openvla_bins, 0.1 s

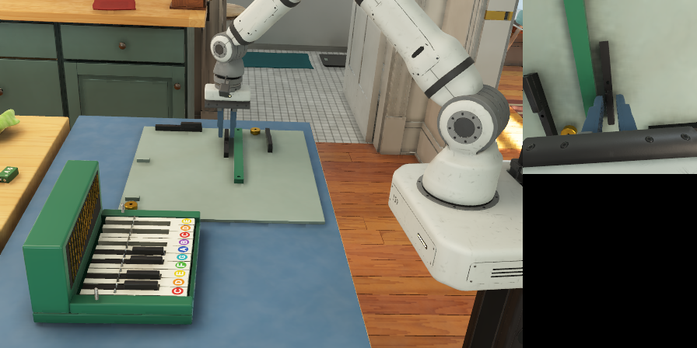R -89 -107 1579, -6 88 46, -100 -3 -6, 18. Camera 1571, 5 -88 -47

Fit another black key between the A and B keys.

128 128 128 128 128 128 41
